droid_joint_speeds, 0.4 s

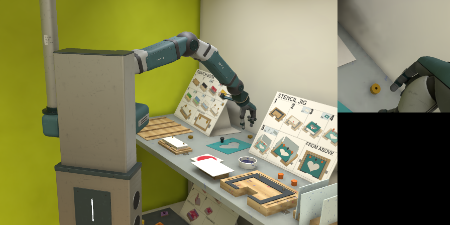R joints 36 68 64 11 0, 659 -419 74, 0 0 -100, 81 -59 0, 24, tips 15 19 124, 15 74 125, 6 43 74. Torso joints 696. Base. Camera -1297 -591 683, 92 27 -27, 28 -96 0

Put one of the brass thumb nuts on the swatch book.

[-0.01, 0.12, -0.21, 0.09, 0.01, 0.82, 0.000, 0.011, 0.000, 0.000, -0.013, 0.000, 0.001, 0.000, -0.012, 0.000, 0.000, 0.000, 0.000]
